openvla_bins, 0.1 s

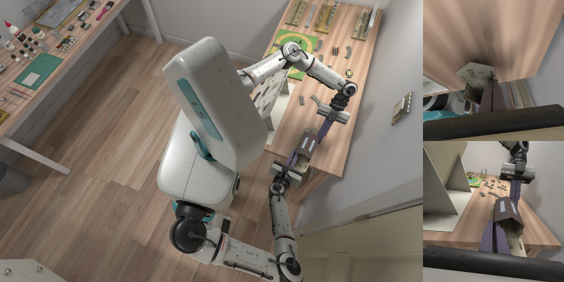R 388 56 1092, 51 -58 64, 86 43 -29, 6. L 504 -2 1108, -27 85 44, 86 42 -29, 1. Base. Camera 1098, -9 -43 -90

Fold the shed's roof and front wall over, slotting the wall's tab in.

128 128 128 128 128 128 39 128 128 128 128 128 128 0 128 128 128
